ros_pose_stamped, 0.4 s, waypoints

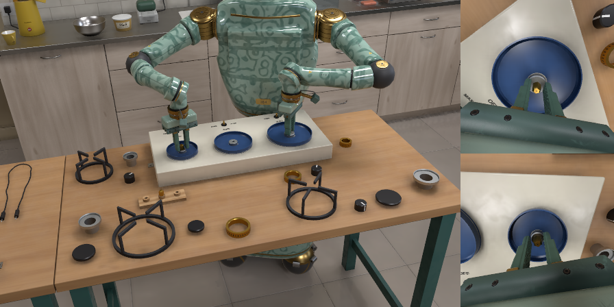R 490 -242 87, -1 0 -100, 62 -78 0, 24. L 332 117 85, 0 -1 -100, 95 -32 0, 24. Base. Camera 1862 205 947, -83 -17 -53, -18 98 -4
right_pose: {position: {x: 0.4897, y: -0.2425, z: 0.0867}, orientation: {x: -0.944, y: -0.330, z: 0.004, w: 0.000}}
right_gripper: {position: 0.0237}
left_pose: {position: {x: 0.3316, y: 0.1167, z: 0.0849}, orientation: {x: 0.811, y: 0.585, z: -0.002, w: 0.003}}
left_gripper: {position: 0.0237}
base: {forward: 0.0000, left: 0.0000, turn_left: 0.000}

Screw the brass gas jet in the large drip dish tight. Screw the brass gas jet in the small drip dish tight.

right_pose: {position: {x: 0.4894, y: -0.2430, z: 0.0864}, orientation: {x: -0.923, y: -0.386, z: 0.004, w: 0.000}}
left_pose: {position: {x: 0.3313, y: 0.1170, z: 0.0854}, orientation: {x: 0.645, y: 0.764, z: -0.002, w: 0.003}}
